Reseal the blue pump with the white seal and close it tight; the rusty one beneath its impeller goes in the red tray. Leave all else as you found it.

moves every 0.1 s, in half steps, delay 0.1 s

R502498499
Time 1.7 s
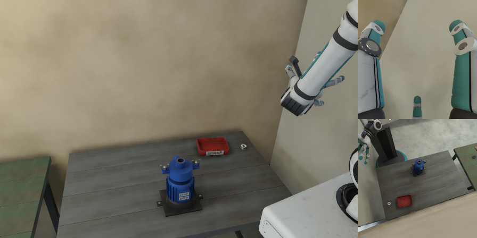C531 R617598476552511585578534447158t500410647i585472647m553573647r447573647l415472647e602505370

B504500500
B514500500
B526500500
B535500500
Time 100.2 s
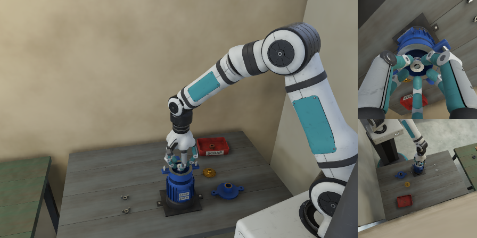C531 R504673453500600500476500597034t500475647i523492646m515520646r485520647l476493646e564547400

Rt500504500i498501500m498498500r502497500l503501500
Rt500507500i495502500m497495500r504494500l506502500
Rt500508500i491503500m495493500r503495500l509503500
Ri496502500m497496500r504495499l505501500
Rt500505500i496502500m497496500r504495500l505501500
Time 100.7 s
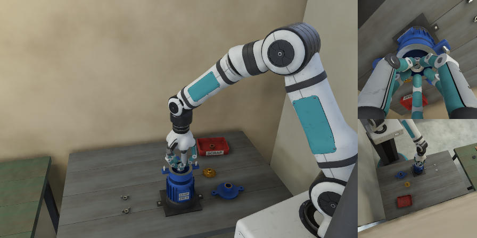C531 R504673453500600500476500597022t500482647i518494647m511516647r488515647l482494647e564547400

Rt500504498i495502497m497495497r504495497l505501497
Rt500516491i479507487m487482487r513482487l521507487
Rt500501500i498500500m499498500r501499500l502501500
Rt500504498i494502497m496495497r504494497l506502497
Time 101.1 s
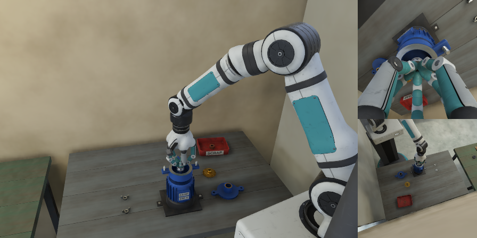C531 R504673453500600500476500597004t500490644i510497643m506508643r494508643l490497643e564547400

Rt500499501i502499501m500501501r500500501l499500501
Rt500498501i502499502m501502502r498502502l498499502
Rr498503502
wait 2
R504502499
R504506499
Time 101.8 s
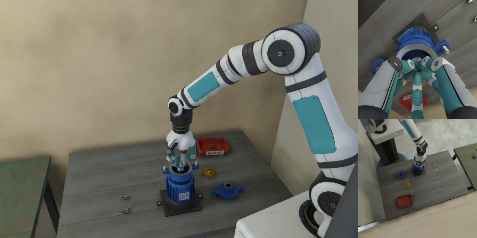C531 R504673453500600500476500597012t500486646i513495646m508512647r492511647l487495647e564547400

R502512499
R502516499
R502518499l500501500
R502526499
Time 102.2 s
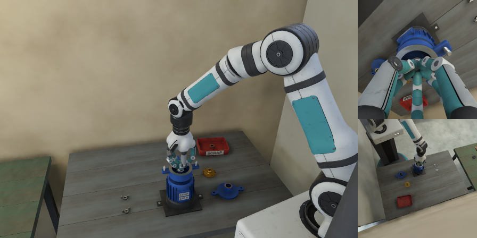C531 R504675453500600500476500597011t500486646i513495646m508511646r492511646l488495646e563548400

R502530499l498500501
R502530499m501501501
R502528499i502501501
R502526499i502501502m501502501r499502501l498500502
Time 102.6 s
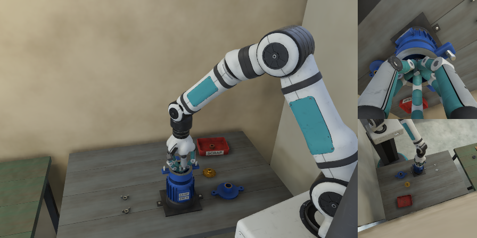C531 R504679453500600500476500597010t500486646i512495646m507510646r492510646l488495646e562549402

R504526499
Ri503501502m502503502l497501502
Rr499503502
Rm502503502
Ri504501502
Rm502504502
R502526499l496501502
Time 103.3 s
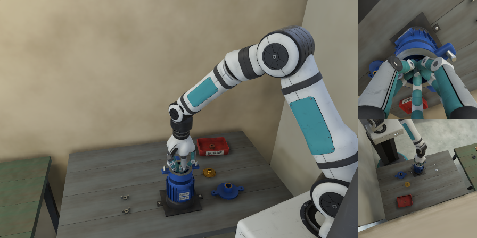C531 R504679453499600501476499597010t500486646i512495646m508510646r492510646l488495646e561549402

R502520499i505501503m503504503r499504503l496501503
R502510499
R502494499m503504503r498504503
R502474499m503504502l495500503
R506452502t500497500i505499500m503505500r497505500l494499501
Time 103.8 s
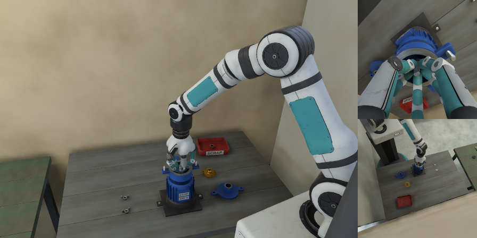C531 R504678453500600500476500597014t500486646i516496648m510513648r491513648l485496648e562549402

R509436505t500493500i505497499m503504499r496504499l495497499
R518444516t500490500i507496498m504506498r495506498l493496498
R531464534i505497499m503504499
R547482558l496498499
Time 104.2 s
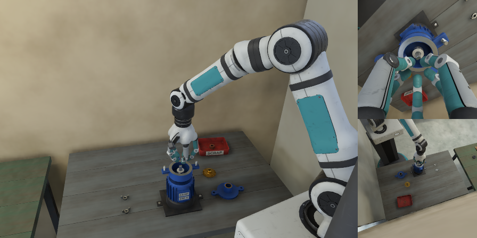C531 R506667455500600500476500597027t500478646i521494647m513518647r487518647l479494647e567545398

R565488578
R577500592
R584512598
R579538592
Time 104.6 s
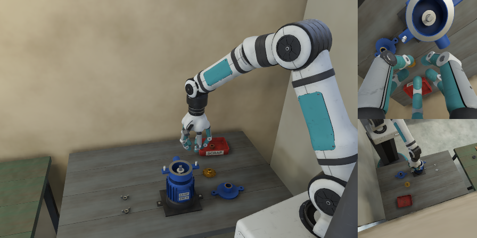C531 R522667475499600499476500597033t500476646i523493647m514520647r486520646l476492646e572547407

R568568581
R554594564
R540610547
R530608534
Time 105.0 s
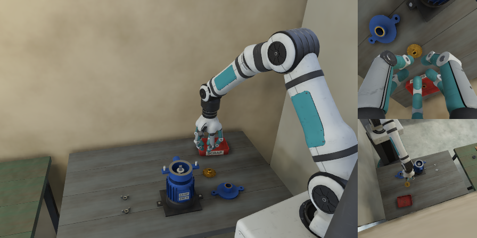C531 R533682489500600499476501597033t500476646i523493647m514520647r486520646l476492646e572554418

R524592524
R516566515
R512542510
R507522506
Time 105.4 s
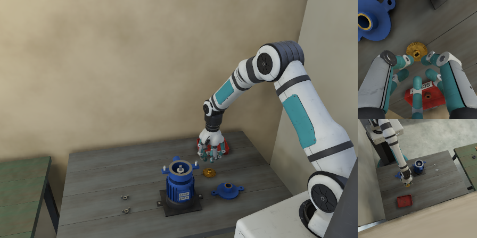C531 R537700494500600499476501597033t500476646i523493647m514520647r486520646l476492646e570564429

R504508501
hold
hold
hold
R502508499
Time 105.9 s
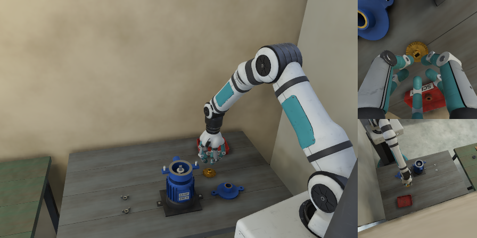C531 R538702495500600500476500597033t500476646i523493647m514520647r486520646l476492646e569566430

R502520499500498500500
R502540499500496500500
R502556499500496500500
R502558499
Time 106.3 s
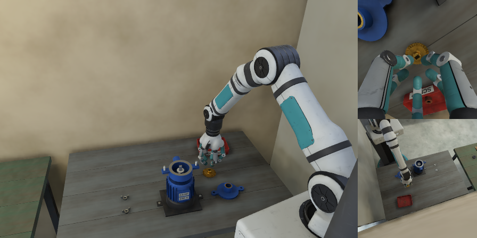C531 R538706495500600500475500597033t500476646i523493647m514520647r486520646l476492646e568569432

R501548498t500501500i498500500m499499500r501499500l501500500
R501534498t500505500i495501500m497496500r502496500l504501500
R502522499
R502510499t500505500i495502500m497496500r503496500l504502500
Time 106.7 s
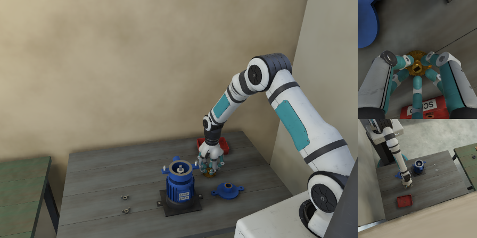C531 R538717495500600500474500597030t500477646i522493647m513519647r486519646l477492646e566576436

R502502499t500505500i495502500m497496500r503496500l504502500
Rt500504500i495502500m497496500r503496500l504502500
Rt500505500i495502500m497496500r503496500l505501500
Rt500501500i495502500m497496500r503496500l505501500
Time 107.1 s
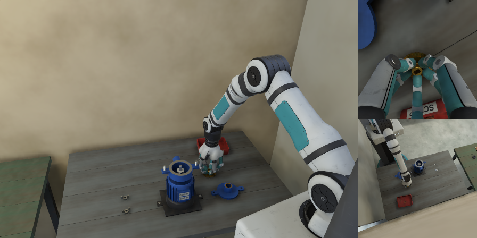C531 R538719495500600500474500597019t500483647i516495647m510514647r489515647l482494647e566577437

Rt500501499i498501499m499498499r501498499l502500499
Rt500506497i491503495m495493495r505493495l508503495
Rt500511494i485505490m491488491r509488491l515505491
R502498499t500513492i481506487m489485488r512485488l518506488
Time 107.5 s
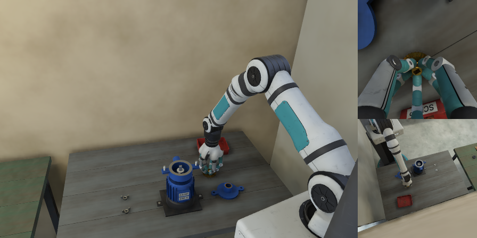C531 R538719495500600500474500597015t500485646i514495647m509512647r490513647l484495646e566577437

R502488499t500512493i482506488l517505489
R502472499r511486489
R502448499r511486490
R499424496m489486490
